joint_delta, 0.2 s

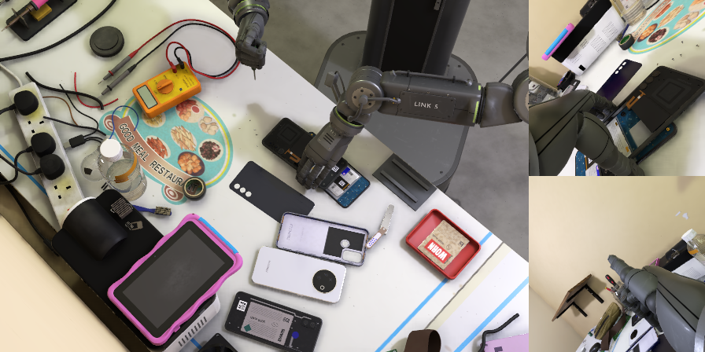R joints 15 80 -70 132 87 52 48, 387 -186 227, 42 90 11, 89 -43 15, 0, tips 59 78 67, 19 36 49, 5 34 43, -10 34 39, -23 30 41. L joints 51 15 -89 96 18 -66 64, 452 -79 11, 2 1 -100, -89 46 -1, 81, tips 13 11 103, 17 -89 104, 3 -90 105, -11 -90 102, -23 -87 86. Torso joints 718. Base. Camera 1045 67 1380, -36 -16 -92, -34 94 -3

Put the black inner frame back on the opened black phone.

Rt495503500i499501498m500502501r500501500l500501499 L500500500499501501499500t500500500i500500500m500501500r500501500l500499500 B500500500
